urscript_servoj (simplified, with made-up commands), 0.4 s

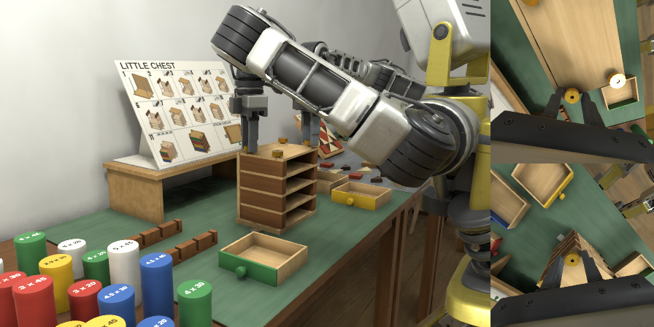R joints 106 31 -82 106 -72 101 -159, 381 -89 199, 0 0 -100, -84 55 0, 35. L joints 124 19 -112 85 123 -85 115, 459 64 199, 0 0 -100, -84 55 0, 35. Torso joints 334. Base. Camera -110 825 383, 59 -77 -23, -79 -61 0
right: servoj([1.8526, 0.5470, -1.4304, 1.8564, -1.2509, 1.7702, -2.7708])
right: rq_move(174)
left: servoj([2.1625, 0.3237, -1.9480, 1.4763, 2.1402, -1.4815, 2.0081])
left: rq_move(174)
set_torso([0.334])
set_base([0.000, 0.000, 0.0000])

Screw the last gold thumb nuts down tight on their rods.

right: rq_move(241)
left: rq_move(255)
